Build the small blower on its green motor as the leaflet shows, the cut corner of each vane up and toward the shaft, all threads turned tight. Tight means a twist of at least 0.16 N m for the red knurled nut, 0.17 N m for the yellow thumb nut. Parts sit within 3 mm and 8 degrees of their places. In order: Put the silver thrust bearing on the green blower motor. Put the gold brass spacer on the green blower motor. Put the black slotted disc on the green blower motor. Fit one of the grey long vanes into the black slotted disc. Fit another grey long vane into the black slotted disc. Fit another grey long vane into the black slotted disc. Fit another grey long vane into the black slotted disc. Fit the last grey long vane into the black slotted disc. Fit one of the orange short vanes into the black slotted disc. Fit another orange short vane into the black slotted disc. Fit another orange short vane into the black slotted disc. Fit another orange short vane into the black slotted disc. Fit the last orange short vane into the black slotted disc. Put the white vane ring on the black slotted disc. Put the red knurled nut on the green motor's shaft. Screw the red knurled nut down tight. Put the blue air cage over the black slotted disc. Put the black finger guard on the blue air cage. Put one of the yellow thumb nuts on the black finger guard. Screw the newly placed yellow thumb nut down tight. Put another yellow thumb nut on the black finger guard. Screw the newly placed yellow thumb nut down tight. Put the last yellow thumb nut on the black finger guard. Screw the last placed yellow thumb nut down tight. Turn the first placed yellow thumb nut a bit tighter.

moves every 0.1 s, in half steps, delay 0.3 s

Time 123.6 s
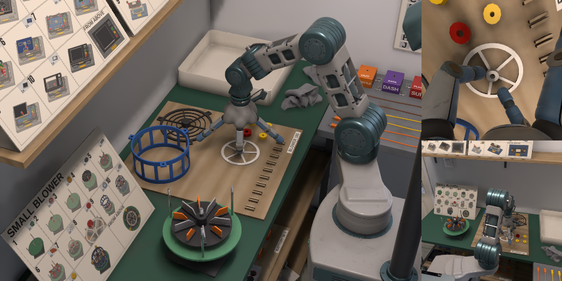C541 R513838633499600499496499400034t500473657i624500638m500526658r376500638e564730604

R500526500
R499522498
R499514498
Rt500505500m500495500
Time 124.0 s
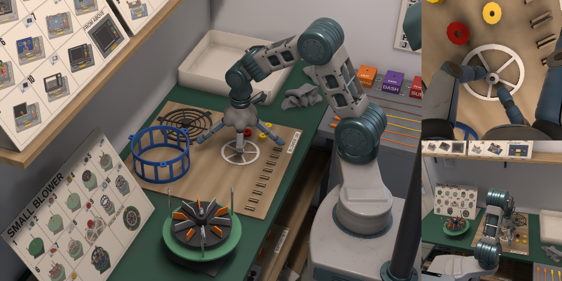C541 R513842633500600499496499400034t500473657i624500638m500526658r376500638e562732605

hold
Rt500505500m500494500
Rt500505500m500494500
Rt500505500m500494500
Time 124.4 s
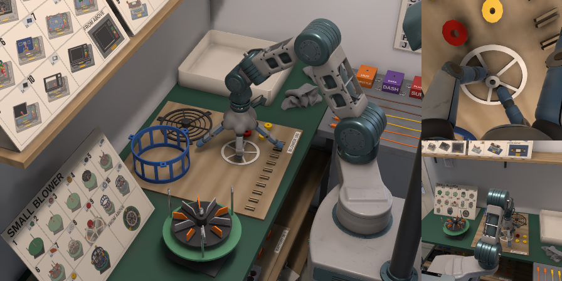C541 R513844633499600500496499400026t500478657i624500638m500523658r376500638e561732605

Rt500505500m500494500
Rt500502499m500496498
Rt500502498i497500503m500495497r503500502
R500498500i496500504r504500504
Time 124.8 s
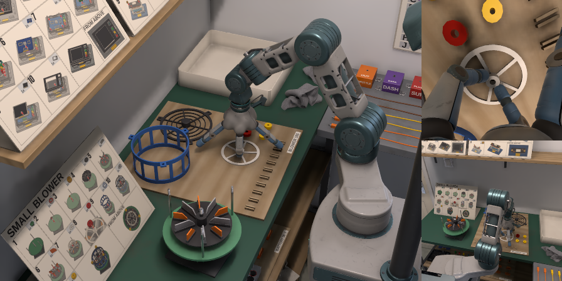C541 R513843633499600500496500400019t500481658i624500638m500519659r376500638e561732605

R500480500t500503498i495500504r506500505
R500458496i496500503r507500505
R493432474
R485412449i494500504r505500504
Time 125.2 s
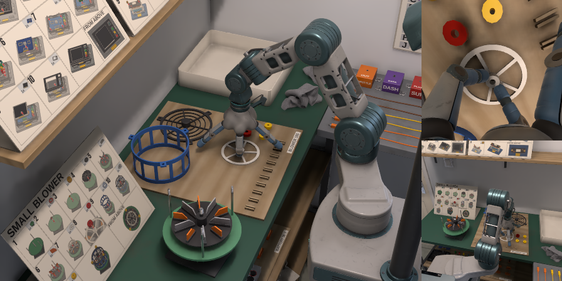C541 R513842633499600499496499400019t500481657i620500642m500518658r380500642e562731605

R478414420501502497500i494500505r504500503e533478456
R471426399499504498500
R470436389499504498500
R467442383499504498500i501500499
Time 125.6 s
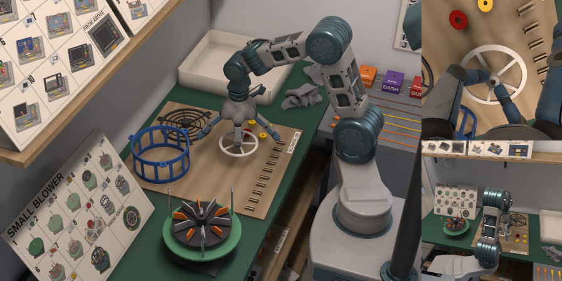C541 R510825623499600500495500400019t500481657i614500646m500519658r387500647e569726597

R466444382499504498500t500502499i503500497
R467442381498504501500
R467442381498506501500i499500501
R467444381
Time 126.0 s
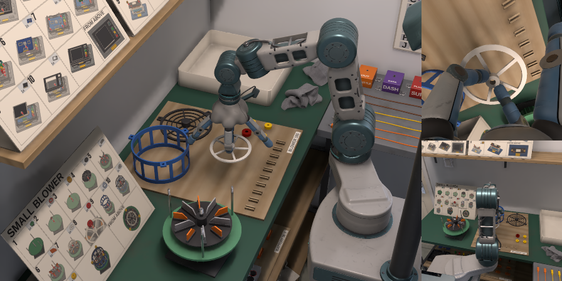C541 R502811596500600501491501400019t500481657i614500646m500519658r389500648e571723589

R465448380499504498500
R466452379499504498500i501500499
R466462377497506499500i503500497
R465472375
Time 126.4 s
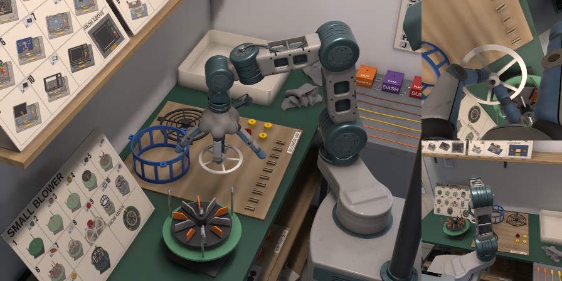C541 R496800573499600501488500401019t500481657i613500647m500518658r389500648e567722583

R466490382499502498500i498500501
R471506395500502500500
R480520428
R491526464
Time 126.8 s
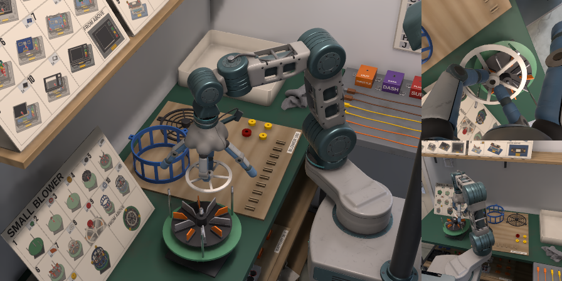C541 R488794544500600500484501401019t500481657i614500646m500518658r389500648e555723575

R499518489
R499508498
R500500500
hold
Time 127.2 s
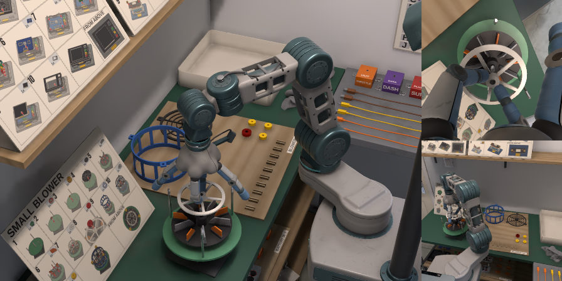C541 R486798537500600500484500401019t500481657i612500647m500518658r389500648e550724570

hold
hold
R498512501499500498500
R498526501
R498534501
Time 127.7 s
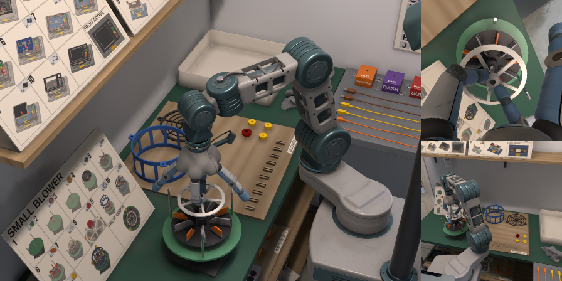C541 R486798537500600500484500401019t500481657i612500647m500518658r389500648e550724570

R500532500
R500522500
R500512500
R500508500
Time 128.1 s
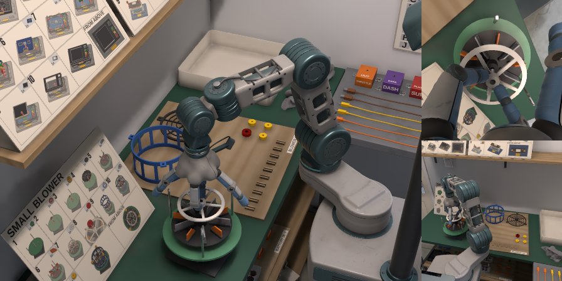C541 R486805537500600500484500401019t500481657i612500647m500518658r389500648e548725569

R500508500
R500508500
R500508500
hold
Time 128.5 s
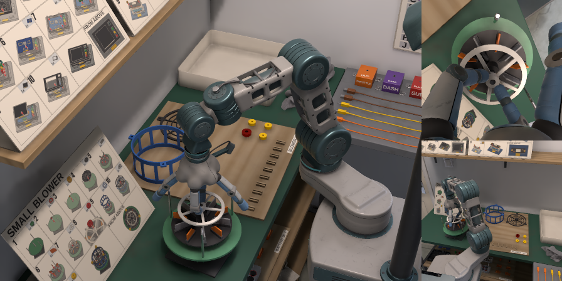C541 R486807537501600500484500401019t500481657i612500647m500518658r389500648e548725569

hold
hold
R500510500
R500520500
R501524502
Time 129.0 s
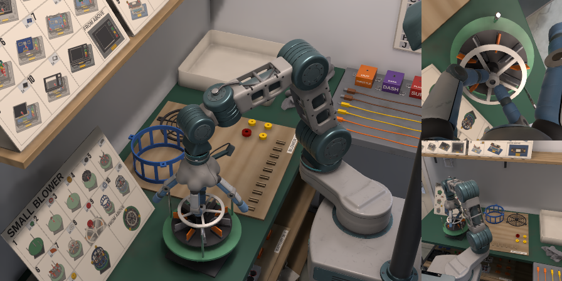C541 R486808537500600500484500401019t500481657i612500647m500518658r389500648e547725569

R500522500m500496498
Rt500501500m500499500e498508501
R500504500t500499500m500501500
Rt500497500m500504500
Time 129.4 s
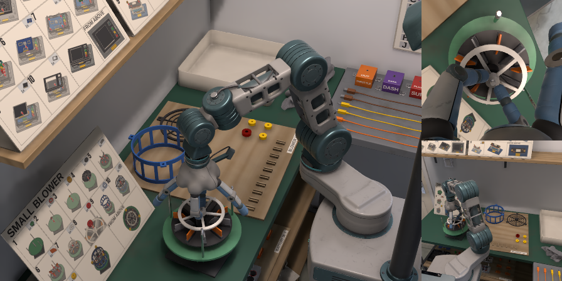C541 R486813537501600500484500401019t500481657i612500647m500518658r389500648e546726569

Rt500495500m500505500
hold
Rt500498500i506500496m500504500r494500496
Ri508500494r491500493
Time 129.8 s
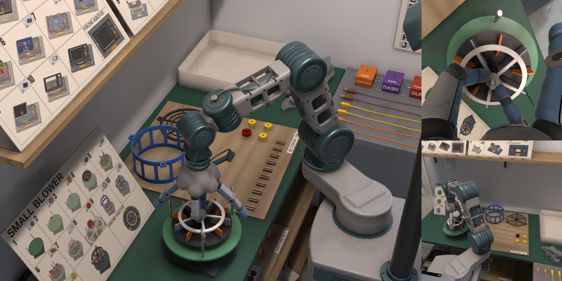C541 R486813537500600500484500401023t500478657i612500647m500521658r389500648e546726569

R500498500i509500493r490500492
R502490503i506500495r493500494
R503480510i504500496
R507476528i502500498r497500498
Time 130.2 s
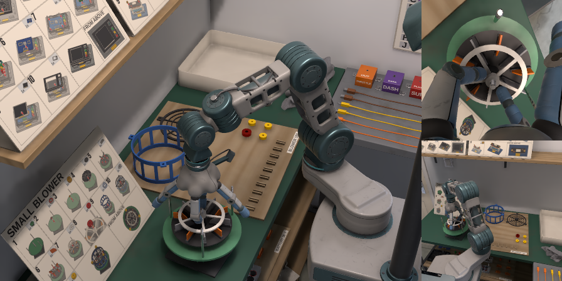C541 R486813537500600500484500401031t500476657i618500643m500525658r382500644e546726569

R511476544t500499500
R513482543
R512490534m500494498
R506500519m500493498
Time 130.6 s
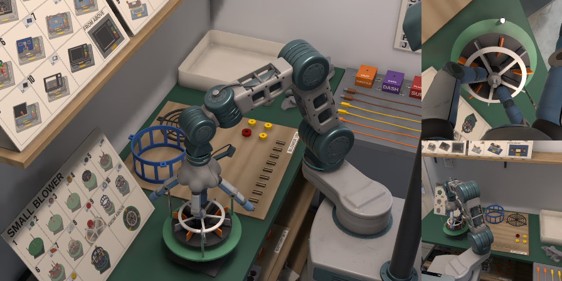C541 R487808542500600499484499401036t500475657i623500639m500530659r376500638e550725572

R504502511502500499500m500486496
Rm500483494
Rm500480493
Rm500488497
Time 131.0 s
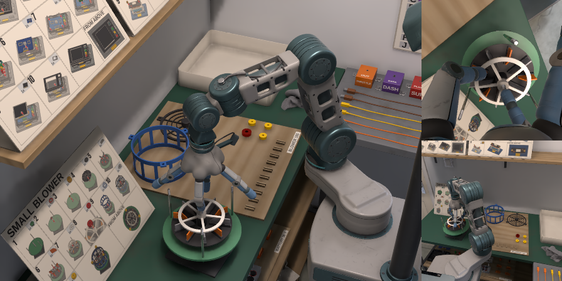C541 R488807546500600499484499401044t500475657i624500638m500537661r376500638e553724574

Rt500490503i496500503m500498500r504500503
Rt500469506i487500510m500520503r514500510
Rt500452504i477500516m500542501r523500516
Rt500446497i475500515m500547497r525500515
Rt500463494i481500510m500542494
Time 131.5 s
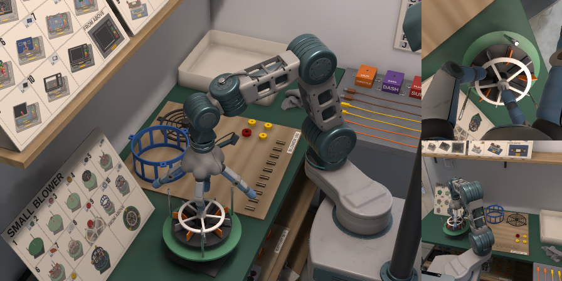C541 R488807546500600499484499401060t500462661i619500642m500541662r381500642e553724574

Rt500481495r510500505
R501500497i496500502r505500502
hold
R499496498t500505499i493500500m500495499r507500500
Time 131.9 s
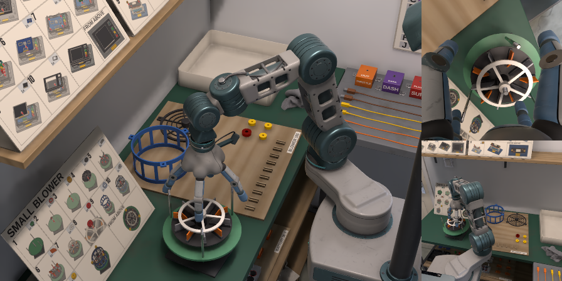C541 R488807547500600499484499401158t500410659i596500656m500587660r403500656e553725574

R502480503t500512500i488500500m500489499r513500500
R503462514t500512500i488500500m500489500r513500501
R512452542500502500500t500512500i489500500m500489500r512500500
R520454573500506500500t500511500i489500500m500489500r511500500
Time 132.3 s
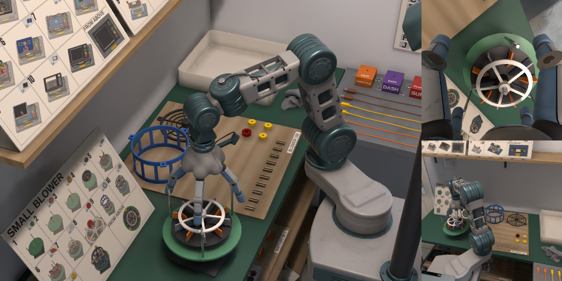C541 R488806547500600500484500401155t500413658i587500658m500587658r412500658e553724574

R528470603500516500500t500511500i489500500m500489500r511500500
R534488621500528500500t500511500i489500500m500489500r511500500
R535506627502536499500t500511500i489500500m500489500r511500500
R536516629502540499500t500511500i489500500m500489500r511500500
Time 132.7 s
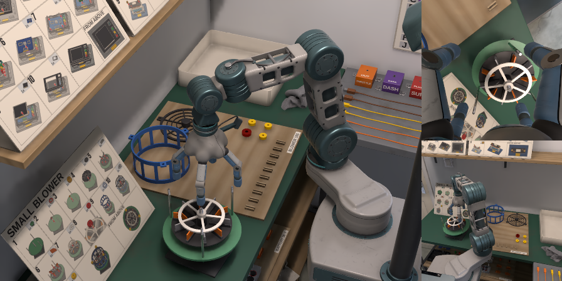C541 R491797558499600499481499402130t500427658i575500658m500576658r425500658e562723580

R535526625502542499500t500511500i489500500m500489500r511500500
R535532625500542500500t500512500i489500500m500489500r511500500
R534538623500540500500t500512500i488500500m500489500r512500500
R534542623502540499500t500512500i488500500m500488500r512500500
